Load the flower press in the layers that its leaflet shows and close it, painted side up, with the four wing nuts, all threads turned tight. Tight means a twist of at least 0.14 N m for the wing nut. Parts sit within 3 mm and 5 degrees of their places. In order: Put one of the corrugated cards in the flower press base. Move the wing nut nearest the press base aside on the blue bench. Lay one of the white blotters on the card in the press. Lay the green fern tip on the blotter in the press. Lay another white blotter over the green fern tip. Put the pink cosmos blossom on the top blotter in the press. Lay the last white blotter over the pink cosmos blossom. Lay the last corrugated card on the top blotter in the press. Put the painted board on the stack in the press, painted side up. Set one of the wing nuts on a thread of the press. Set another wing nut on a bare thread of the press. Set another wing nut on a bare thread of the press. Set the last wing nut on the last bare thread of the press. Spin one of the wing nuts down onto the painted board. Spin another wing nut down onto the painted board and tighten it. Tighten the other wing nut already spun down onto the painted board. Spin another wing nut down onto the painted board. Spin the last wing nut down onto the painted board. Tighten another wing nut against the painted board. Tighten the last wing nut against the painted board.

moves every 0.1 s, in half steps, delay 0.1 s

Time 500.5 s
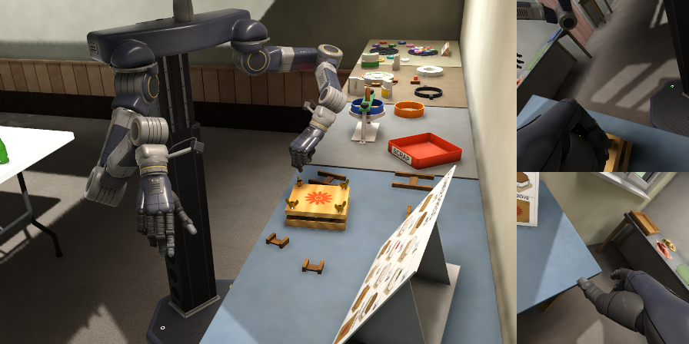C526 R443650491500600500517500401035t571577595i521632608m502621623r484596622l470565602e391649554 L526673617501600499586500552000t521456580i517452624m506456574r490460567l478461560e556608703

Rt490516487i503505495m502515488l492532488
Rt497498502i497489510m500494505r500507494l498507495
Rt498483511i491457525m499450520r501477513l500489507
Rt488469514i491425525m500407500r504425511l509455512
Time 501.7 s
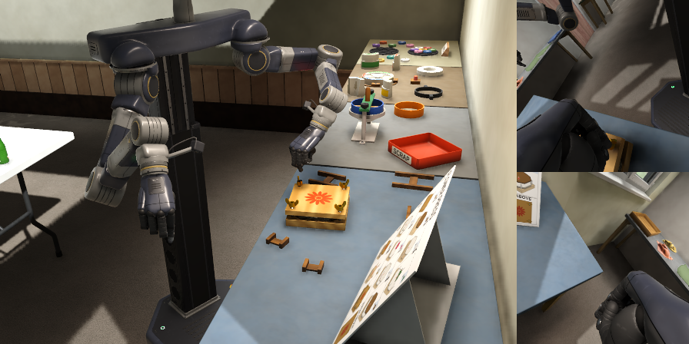C526 R444650492500600500519500402000t522546581i517550625m506544575r490540567l478539560e391649554 L527672616500600499586501552000t521456580i517452624m506456574r490460567l478461560e556608703

R551510570493468496500 L540470453492488512500
R562512582493462496500i500499500 L559486434489484519500e510532461
R565514587491460495500 L564508428488482521500e506546456
R564514586491460495500 L558528431487482518500e502552454
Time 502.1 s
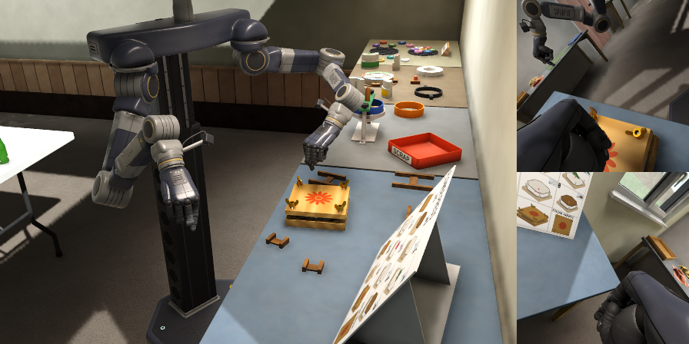C526 R456653508503600494542494410000t521545580i517548625m506544575r490540566l478539560e393655561 L536667605490599492580513559000t521456580i517452624m506456574r490460567l478461560e558610699

R561514586491462495500 L544548445490486512500e497552461
R561514586492462494500 L530558465492490506500e493546468
R561514586494460492500e508522541 L513552485e491534482
R562514584494460492500 L501536498497498500500e495522490
